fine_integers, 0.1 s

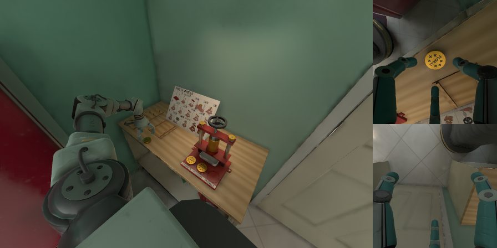R 399 -287 283, 0 0 -100, 37 93 0, 142, tips 0 -82 147, 71 41 147, -71 41 147. L 342 703 74, 2 0 -100, 0 100 0, 78, tips 0 47 146, 40 -23 147, -41 -23 147. Base. Head 44 39. Camera 87 60 684, 56 53 -64, 69 -72 0
39926,-28746,28282,-5940,-30822,44,14210,0,-8183,14667,7072,4082,14673,-7072,4081,14673,34204,70343,7412,-61,31170,50,7784,0,4685,14623,4036,-2344,14684,-4103,-2343,14658,0,0,0,7606,6872

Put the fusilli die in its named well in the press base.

39924,-28727,28282,-5943,-30824,57,14210,0,-8180,14669,7067,4080,14675,-7068,4079,14675,34120,70393,6526,6100,30249,415,7781,0,4640,14626,4028,-2349,14691,-4089,-2345,14666,-3,12,2,7601,6873
